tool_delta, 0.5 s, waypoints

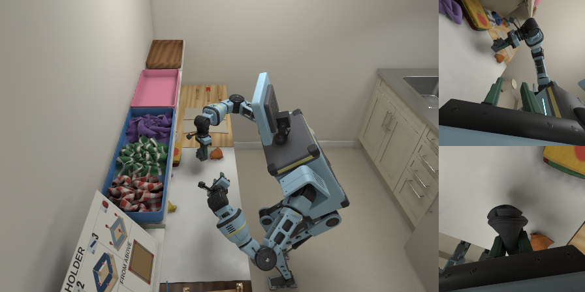R -71 1225 1475, 4 99 -12, -55 13 83, 22. L 15 1089 1127, 2 26 96, 62 -76 19, 38. Base. Camera 1348, 1 62 78, 100 -2 0

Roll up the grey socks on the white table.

R494526514502502515499 L500500500500500500500 B500500500
